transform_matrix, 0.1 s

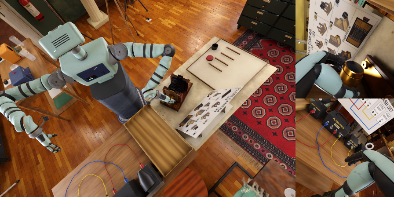R 460 -341 320, 0 0 -100, 98 17 0, 81, tips 13 -10 103, 18 89 104, 3 90 105. L 408 415 105, -14 43 -89, -77 -61 -17, 51, tips 13 -7 105, 20 -71 106, 6 -71 105. Base. Camera 788 295 1037, -45 -3 -89, 34 92 -20
right matrix: -0.174 0.985 0.003 0.460 0.985 0.174 0.000 -0.341 -0.001 0.003 -1.000 0.320; gripper: 0.081; thumb: 0.013 -0.010 0.103; index: 0.018 0.089 0.104; middle: 0.003 0.090 0.105
left matrix: 0.622 -0.770 -0.141 0.408 -0.665 -0.614 0.425 0.415 -0.414 -0.171 -0.894 0.105; gripper: 0.051; thumb: 0.013 -0.007 0.105; index: 0.020 -0.071 0.106; middle: 0.006 -0.071 0.105
base: 0.000 0.000 0.000

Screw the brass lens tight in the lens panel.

right matrix: -0.174 0.985 0.003 0.460 0.985 0.174 0.001 -0.341 0.001 0.003 -1.000 0.320
left matrix: 0.621 -0.771 -0.142 0.408 -0.665 -0.614 0.425 0.415 -0.415 -0.170 -0.894 0.105; gripper: 0.045; thumb: 0.012 -0.012 0.105; index: 0.020 -0.067 0.106; middle: 0.006 -0.066 0.105
